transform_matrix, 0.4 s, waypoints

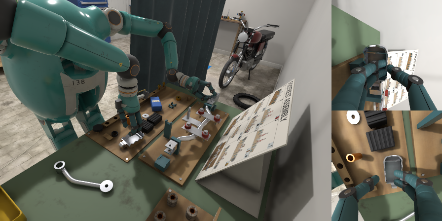R 404 -37 903, 0 0 -100, 98 -20 0, 31, tips 0 -25 145, 12 23 146, -12 23 147. L 567 373 927, 99 0 -11, 11 -3 99, 0, tips 0 7 145, 12 -7 146, -12 -7 147. Base. Camera 762 -406 1346, -41 71 -57, 83 55 9
right matrix: 0.195 0.981 -0.001 0.404 0.981 -0.195 0.001 -0.037 0.001 -0.002 -1.000 0.903; gripper: 0.031; thumb: 0.000 -0.025 0.145; index: 0.012 0.023 0.146; middle: -0.012 0.023 0.147
left matrix: 0.003 0.107 0.994 0.567 1.000 -0.027 0.000 0.373 0.026 0.994 -0.107 0.927; gripper: 0.000; thumb: 0.000 0.007 0.145; index: 0.012 -0.007 0.146; middle: -0.012 -0.007 0.147
base: 0.000 0.000 0.000

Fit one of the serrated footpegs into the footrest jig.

right matrix: 0.164 0.986 0.002 0.400 0.986 -0.164 -0.005 -0.038 -0.005 0.003 -1.000 0.870; gripper: 0.019; thumb: 0.000 -0.018 0.145; index: 0.012 0.017 0.146; middle: -0.012 0.016 0.147
left matrix: 0.003 0.106 0.994 0.563 1.000 -0.026 -0.001 0.372 0.025 0.994 -0.106 0.928; gripper: 0.006; thumb: 0.000 0.011 0.144; index: 0.012 -0.012 0.146; middle: -0.012 -0.012 0.146
